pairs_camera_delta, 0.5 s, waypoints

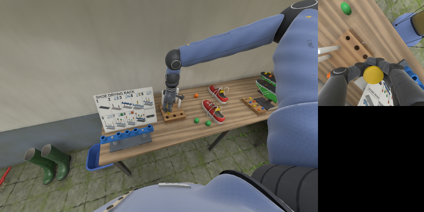R 73 21 764, 0 67 74, -49 64 -59, 0, tips 0 -13 174, 15 -3 173, -15 16 178. Base. Head -10 47. Camera 763, 0 -67 -74

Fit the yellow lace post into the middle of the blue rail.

position x=-107 y=+28 z=-57 rotation rx=+0.2 ry=+0.2 rz=-0.4 thumb thumb_x=+0 thumb_y=+26 thumb_z=-15 index index_x=+0 index_y=+2 index_z=+2 middle middle_x=+0 middle_y=-34 middle_z=-18 | base forward=+0 left=+0 turn_left=+0.0 | head pan=+0.7 tilt=-0.6
